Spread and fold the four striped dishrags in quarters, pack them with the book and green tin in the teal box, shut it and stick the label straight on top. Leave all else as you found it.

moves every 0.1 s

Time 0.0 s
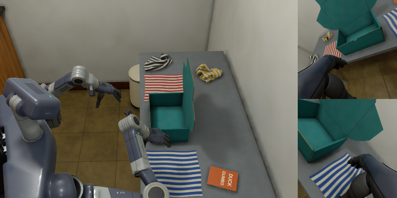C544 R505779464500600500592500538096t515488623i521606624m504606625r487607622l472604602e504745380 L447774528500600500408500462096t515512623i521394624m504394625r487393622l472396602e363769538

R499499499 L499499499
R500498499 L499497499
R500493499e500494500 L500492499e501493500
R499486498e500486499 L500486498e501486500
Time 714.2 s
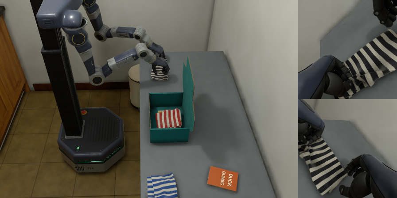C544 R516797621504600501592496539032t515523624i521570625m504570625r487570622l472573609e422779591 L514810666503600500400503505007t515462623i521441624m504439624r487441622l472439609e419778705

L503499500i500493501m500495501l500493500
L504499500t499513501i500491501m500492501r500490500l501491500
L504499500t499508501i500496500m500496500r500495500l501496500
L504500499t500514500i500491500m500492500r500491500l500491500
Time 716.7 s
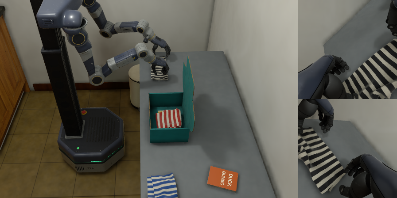C544 R515797620504600501592496540032t515523624i521571625m504571625r487571622l472573610e422779591 L519799668503600500400503509066t515494624i521413625m504413625r487413622l473410609e427774709

R496494493501499498500t500498500i500502500m500502500r500502500 L498496498500508500500t500502500i500498500m500498500r500497500l500499500
R494493492501499498500i500501500m500501500 L498496497500510500500i500498500l500499500
R493492490501499498500t500498500i500502500m500502500r500502500l501502500 L498495496500512500500t500503500i500497500m500497500r500497500l500498499
R493491489501499498500 L498495496500514500500
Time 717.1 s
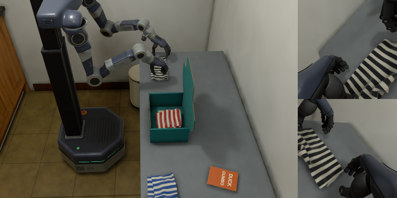C544 R513794616507600503591492541036t515522624i521572626m504573625r487573622l472575610e420780590 L518797666503600499403503526071t515496624i521410625m504410625r487410622l473408608e428773711

R493490488501498498500t500498500i500502500m500502500r500502500l500503500 L498495496500516499500t500503500i500497500m500497500r500497500l500497499
R492490488501498497500t500498500 L498495495500516500500
R492490488501499497500t500497500i500502500m500502500r500502500l500502500 L497496495500516500500t500503500i500497500m500497500r500497500l500498499
R492489488502498497500 L498497495500516500500
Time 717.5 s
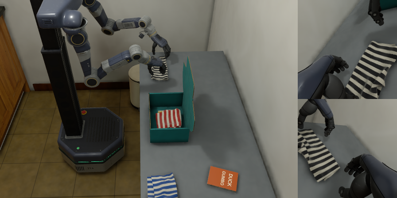C544 R510789611511599505589488543041t515519624i521575626m504575626r487575622l472577610e416780588 L517795664503600499413503549077t515499624i521407625m504407625r487406622l473407608e430772714

R492489488502498497500t500498500i500502500m500502500r500502500l500502500 L498499494500516500500t500502500i500498500m500498500l500498499e509493510
R492490488501498497500 L498499494500516500500
R492490488501498498500t500498500i500502500m500502500r500502500 L498500494500517500500t500502500i500498500m500498500r500498499
R493490488502498498500i500501500 L498501493499517500500
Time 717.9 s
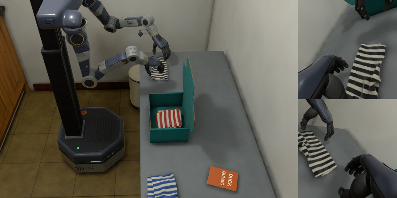C544 R507785606515599508587483546044t515517624i521577626m504577626r487577622l472579610e414781587 L517796661502600498429503570081t515501624i521405625m504405625r487405622l473406608e434769718

R493490489502498497500t500498500i500502500r500502500l500502500 L498501492499517500500t500502500i500498500r500498500l499496498
R492490489502498497500i500501500m500501500 L498501492500517500500m500499500
R492490489502497497500t500498500i500502500m500501500 L498501492500517500500t500501500i500499500m500498500r500499500
R493490489502497497500i500501500m500501500 L498502492500517500500t500501500
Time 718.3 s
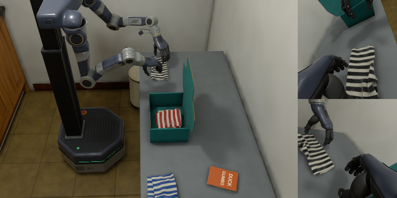C544 R504780601520597512584477549048t515515624i521578626m504578626r487579622l472581610e412781587 L516796658502600497449503586085t515503624i521403625m504403625r487403622l473406607e439765719

R492489488502498497500i500502500m500502500r500502500l500502500 L498503492500516500500t500502500i500499500r500498500l499495498
R491489488502499497500i500501500 L498503492500516500500t500501500m500499500
R491488489502499497500t501498500i500501500m500502500 L498503493500516500500t500501500i500498500m500499500
R491487488502499497500i500501500 L498504493500515500500m500499500
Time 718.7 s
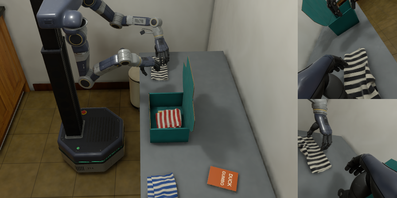C544 R501775596524596515582472550051t515514624i521580626m504580626r487580622l472582610e410781586 L516798655501600497472503596088t515504624i521402625m504402625r487401622l472401605e444762718

R490486487502499496500t500499500 L499505494500514500500
R487484486502500496500 L499506494500513500500e512491497
R485482485503500495500 L498509494499513500500e511492496
R488483488503500496500 L498511496500510500500
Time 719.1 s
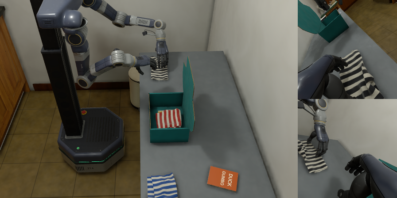C544 R496768590531593519580464548052t515513624i521580626m504581626r487580622l472582610e409781586 L516802652500600496492503600088t515505624i521401625m504402625r487401622l472401605e449759716

R492485493 L498512498500506500500
R496489497501500499500 L499513499
R498492499 L499513500
R499494500 L499511500
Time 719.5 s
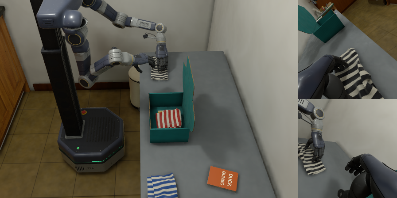C544 R494763589532593520579462548052t515513624i521580626m504581626r487580622l472582610e411781586 L515808652500600497496503600088t515505624i521401625m504402625r487401622l472401605e450759714

R499496500 L499508500
L499504500
hold
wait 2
L499501500501500499500
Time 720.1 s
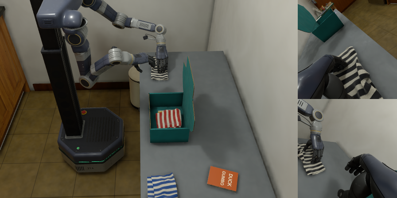C544 R494763589532593520579462548052t515513624i521580626m504581626r487580622l472582610e412781586 L516809651500600497496503600089t515505624i521401625m504402625r487401622l472401605e450760714

L499503500502501499500
L499504500502501500500
L499505500t500500501
hold
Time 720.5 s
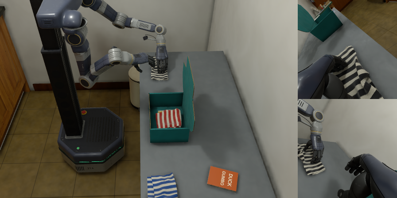C544 R494763589532593520579462548052t515513624i521580626m504581626r487580622l472582610e412781586 L516810651501600499496501600089t516505624i521401625m504402625r487401622l472401605e450759713

L499504501t499496500i500504500m500504500r500504500l500503501
Lt499496500i500502500m500502500r500506500l501505502
Lt499490501i499504501m500503500
Lt500483501i499507501m500506500r500504500l500503501
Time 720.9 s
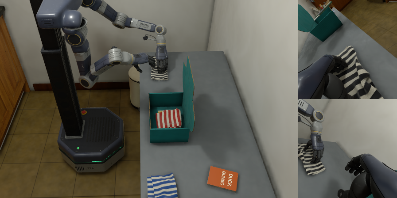C544 R494763589532593520579462548052t515513624i521580626m504581626r487580622l472582610e412781586 L516810651501600499497501600086t515504624i521404626m504403625r487406622l473406607e450759713

Lm500506501
Lt500486501i500506501r500502500l500501501
Lt501487500i500506500m500504500r500504500l500503501
Lm500504500
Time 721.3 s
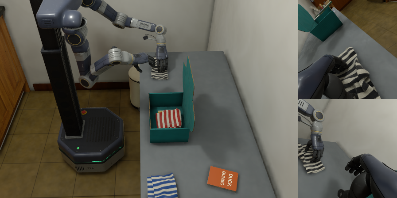C544 R494763589532593520579462548052t515513624i521580626m504581626r487580622l472582610e412781586 L516810652501600499496501600069t515493625i521410627m504409625r487410622l472408608e450759713

Lt501490500i500505500m500504500r500503500l500503501
L498504500t501490499i500506499m500505500r500504500l500504501
Lt501490499i500507499m500505500r500505500l500505501
Lt501490498i500507499m500506499r500506500l500506500
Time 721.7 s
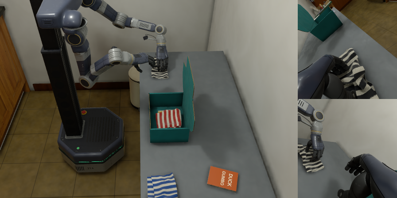C544 R494763589532593520579462548052t515513624i521580626m504581626r487580622l472582610e412781586 L516810652501600499497501600055t515485625i521416626m504415625r487415622l472414609e450759713

L498504500499500500500t501489498i500508499m500508499r500508500l500507500
Lt501489499i500509500m500508500r500508500l500507500
L498504501t501491499i500508500m500507500r500507500l500506500
L498504501499500501500t501493499i500508499m500506500r500506500l500506500
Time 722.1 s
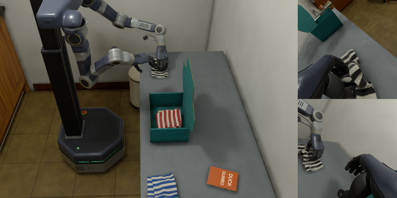C544 R494763589532593520579462548052t515513624i521580626m504581626r487580622l472582610e412781586 L516810651501600498497502600035t515474623i520424625m504424625r487424622l472422609e450760713

Lt501493499i500508499m500506500r500506500l500506500
L499505501500500500500i500508499m500505500r500505500l500505500
Lt500495500i500506500m500505500r500504500l500504500
Lt500495499i500505500m500504500r500504500l500504500
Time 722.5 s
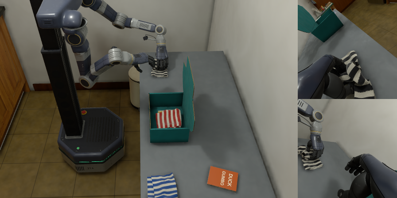C544 R494763589532593520579462548052t515513624i521580626m504581626r487580622l472582610e412781586 L516810651501600497496503600022t516468622i520431624m504430624r487431622l472429609e450760713

Lt500495499i500505500m500504500r500504500l500504500
Lt500495499i500505499m500504500r500504500l500504500
L498504502500500500500i500505500r500503500l500503500
L498505502t500497500i500505500m500503500r500503500l500503500
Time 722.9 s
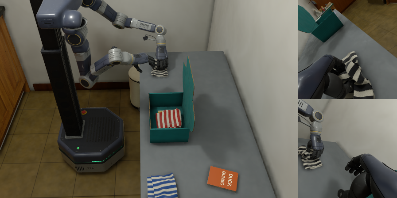C544 R494763589532593520579462548052t515513624i521580626m504581626r487580622l472582610e412781586 L516810651501600496497504600013t516463621i520435624m504435624r487436622l472434609e449760713

Lt500497500m500503500r500503500l500503500
Lt500496499i500505499m500503500r500503500l500503500
Lt500496499i500505499m500504500r500503500l500503500
hold
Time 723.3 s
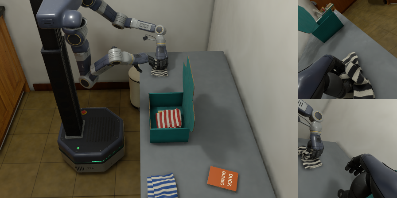C544 R494763589532593520579462548052t515513624i521580626m504581626r487580622l472582610e412781586 L516810651501600496496504600007t516460621i520439624m504438624r487439622l472438609e449760713

Li500504500r500502500
Lt500496499m500503500r500502500l500502500
L499500501500500500500i500504499
Lt500495499i500504499m500503500r500502500l501502500
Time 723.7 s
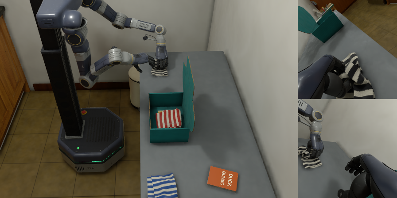C544 R494763589532593520579463548052t515513624i521580626m504581626r487580622l472582610e412781586 L516810651501600495497505600003t516459621i520441624m504441624r487442622l472440609e449760713

L499499502501500501500i500504499r500502500
R499499500 L499494501m500502500l500502500
L499489500501500500500t500495498i500504499m500503499r500502500
L499486500l500502500
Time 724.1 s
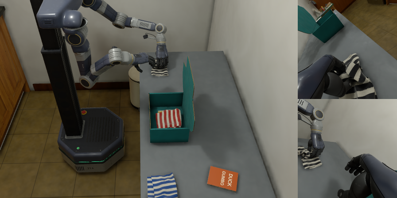C544 R494763589532593520579463548052t515513624i521580626m504581626r487580622l472582610e413781586 L516807651500600497497503600001t516458621i520442624m504442624r487444622l472442609e450759714

L499485500i500504499
L499485500
L499485500r500501500
L500485500
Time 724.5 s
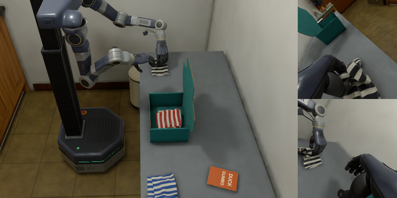C544 R494763589532593520579462548052t515513624i521580626m504581626r487580622l472582610e413781586 L516801651500600497497503600001t516458621i521442624m504443624r487445622l473443609e451758715

L499485500
L499485500
L499485500
L499486500
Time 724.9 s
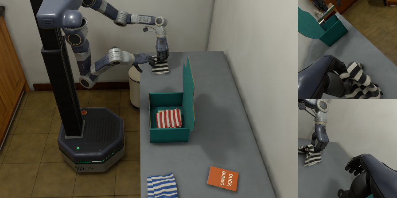C544 R494763589532593520579462548052t515513624i521580626m504581626r487580622l472582610e413781586 L516794651500600497496503600001t516458621i521442624m504443624r487445622l473443609e452757716

L499487500i500504499
L499489499
L499493499t500494499
L499496500
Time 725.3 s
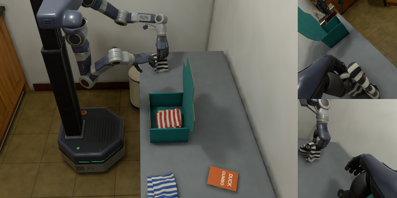C544 R494763589532593520579463548052t515513624i521580626m504581626r487580622l472582610e413781586 L516790651500600497496503600001t516458622i521442624m504443624r487445622l473443609e453755716

Li500505499m500502500l500501500
Lt500493498m501503500r500501500
Li500506498m501504499r500502500l500502500
Lt500492497i500506498
Li500507498m500504499
Ll500501500
Lr500501500
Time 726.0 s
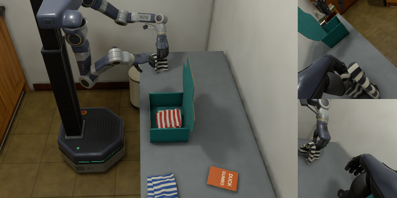C544 R494763589532593520579463548052t515513624i521580626m504581626r487580622l472582610e412781586 L516790651500600497497503600000t516459623i521443625m504444625r487448622l472446610e453755716

Lt500491497
Ll500501500
hold
Li499507498m500504499r500501500
Lm500504498
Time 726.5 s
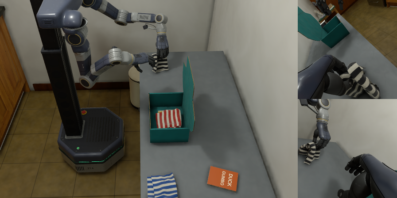C544 R494763589532593520579463548052t515513624i521580626m504581626r487580622l472582610e412781586 L516790651500600497497503600000t516459623i521443625m504444625r487448622l472447610e453755716

hold
Lt500490496m500505498l500501500
Li500508497
hold
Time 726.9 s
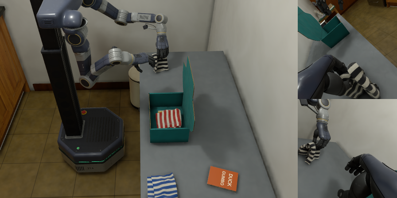C544 R494763589532593520579463548052t515513624i521580626m504581626r487580622l472582610e412781586 L516790651500600497497503600000t516459623i521443625m504445625r487449622l472448610e453755716

hold
hold
hold
hold
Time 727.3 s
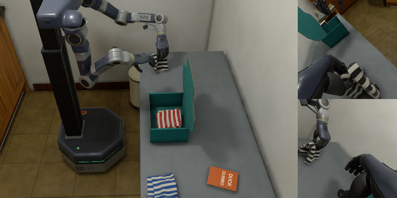C544 R494763589532593520579463548052t515513624i521580626m504581626r487580622l472582610e412781586 L516790651500600497497503600000t517459623i522444625m504445625r487449622l472448609e453755716

L499495500
L498491500e503495504
L498485500
L498481500
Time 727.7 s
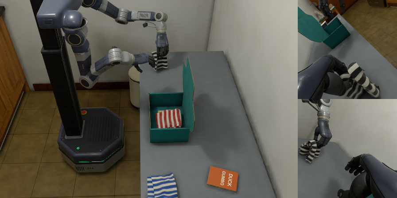C544 R494763589532593520579463548052t515513624i521580626m504581626r487580622l472582610e413781586 L516785651500600497496503600000t517459623i522444625m504445625r487449622l472448609e454754717

L496478500
L495476501
L495477502
L495478502
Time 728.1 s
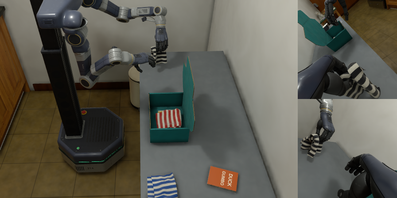C544 R494763589532593520579462548052t515513624i521580626m504581626r487580622l472582610e413781586 L514776652500600497496503600000t517459623i522444625m504445625r487449622l472448609e456751719

L495477502
L494477502
L492478502
L492479503501500500500
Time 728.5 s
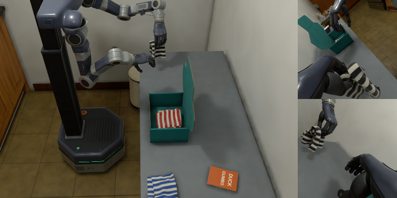C544 R494763589532593520579463548052t515513624i521580626m504581626r487580622l472582610e413781586 L511766653500600497496503600000t517459623i522444625m504445625r487449622l472448609e457748720

L491480503502501500500e505489506
L491481503502501500500
L492486503
L494490502501500501500
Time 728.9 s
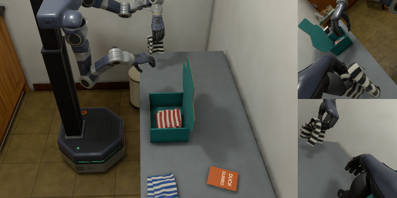C544 R494763589532593520579463548052t515513624i521580626m504581626r487580622l472582610e413781586 L508759654500600499497501600000t517459623i522444625m504445625r487449622l472448609e458745722

hold
L498498500
hold
hold
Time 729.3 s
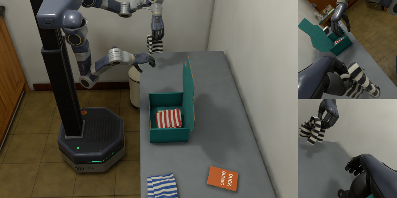C544 R494763589532593520579463548052t515513624i521580626m504581626r487580622l472582610e413781586 L508758655500600500497500600000t517459623i522444625m504445625r487449622l472448609e459744722

hold
hold
hold
hold
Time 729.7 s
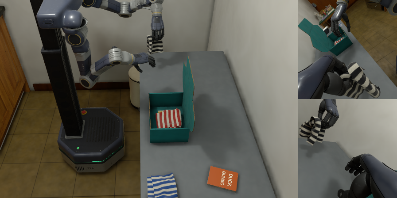C544 R494763589532593520579462548052t515513624i521580626m504581626r487580622l472582610e413781586 L508758655500600500497500600000t517459623i522444625m504445625r487449622l472448609e459744722

hold
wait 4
L499499500500499499500
L499499500500497499500
L499500500500495500500
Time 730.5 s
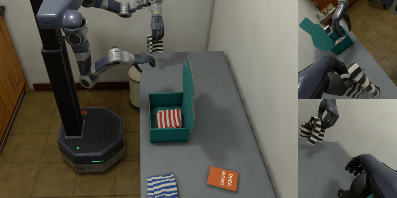C544 R494763589532593520579463548052t515513624i521580626m504581626r487580622l472582610e413781586 L508758655500600500494500600000t517459623i522444625m504445625r487449622l472448609e458744723

Rr500501500l500501500 L499500499500494500500
R499500500 L499500499500493500500
L499501499499492500500
R498501501 L499502499499490500500
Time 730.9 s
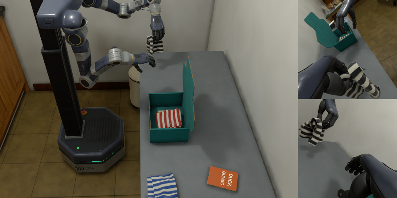C544 R494763589532593520579463548052t515513624i521580626m504581626r487581622l472583610e413781586 L508758654500600499482501598000t516459623i522444625m504445625r487449622l472448609e457746723

Rt500499500i500501500m500501500 L498502499500489499500
R497501501 L498502499500488499500
R497502501500499499500r500501500 L499503498500487500500
R497502502 L499504498500486500500
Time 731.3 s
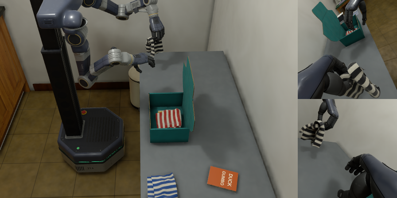C544 R494764590532593520579462549053t515513624i521581626m504581626r487582622l472583610e411781586 L508760653501600499464501593000t516459623i522444625m504445625r487449622l472448609e454750724

R497503502t500499500i500501500l500501500 L499504498500486500500
R496503502501500499500 L498505498500486500500
R496503502m500501500 L499506498500486499500
R496503502500500499500 L499506498499487499500e493506501
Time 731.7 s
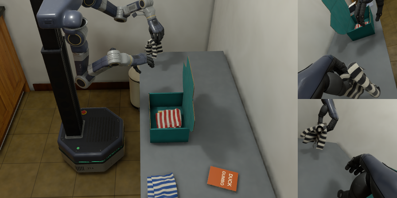C544 R492766591533592521578461548055t515512624i521582625m504582626r487582622l472585610e407781587 L508763653501600499444502583000t516459623i522444625m504445625r487449622l472448609e451753723

R496504503500499499500r500501500 L498506498500487500500
R496504503501499498500 L498507499500486500500
R495505503t500499500i500501500 L499508498500486500500
R495505503501499499500 L499507498500486499500
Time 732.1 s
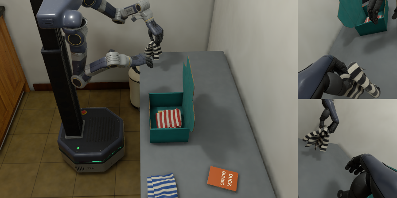C544 R491768592535591522577459549056t515512624i521582625m504582626r487583622l472585610e401781587 L508766652502600499428502569000t516459623i522444625m504445625r487449622l472448609e448756722

R495504503l501501500 L498507498500486499500
R495505503501500499500 L499507498500486500500
R495505503501499498500t500499500m500501500r500501500 L499508497500487500500
R495505503 L498508498500486500500
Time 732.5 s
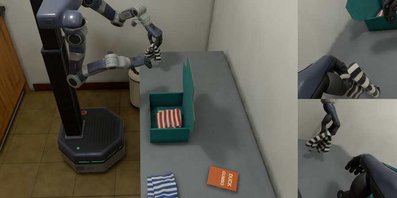C544 R489770594536590524575457549057t515511624i521582625m504583626r487583622l473586610e395780587 L507770651502600499415502552000t516459623i522444625m504445625r487449622l472448609e446760720

R495505504501499499500i500501500m500501500l500501500 L498508498500485500500
R494506505501499498500 L499509497500485500500
R493508505501499498500t500499500i500501500m500501500r500501500 L499511497500484500500
R492508506501498498500 L498513497500482500500
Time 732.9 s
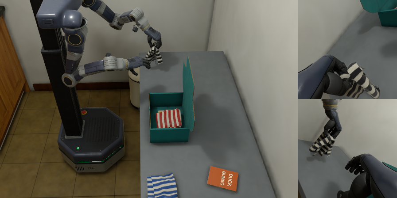C544 R487773596538589526574454550058t515510624i521583625m504583626r487584622l473587610e388779586 L507774650502600499405502530000t516459623i522444625m504445625r487449622l472448609e445763716

R492509507501498498500t500498500i500501500m500502500r500502500l500501500 L498513497500482500500e499505490
R491509507502498497500m500501500 L499514497500483500500e499504491
R491510507502498497500i500502500m500501500 L499514497501485499500
R491511507502498497500 L498515498501488500500
